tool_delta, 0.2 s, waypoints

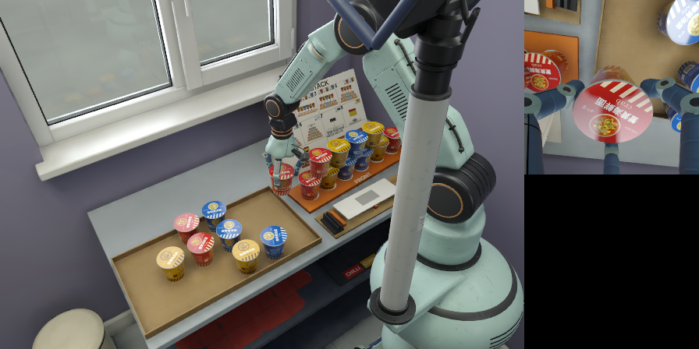R 25 822 971, -1 100 0, -97 -1 -23, 69, tips 0 -41 146, 37 21 146, -37 21 146. Base. Camera 1014, -3 65 76, 100 4 0

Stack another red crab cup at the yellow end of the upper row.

R476450466501500495485t500509498i487493497m513493497
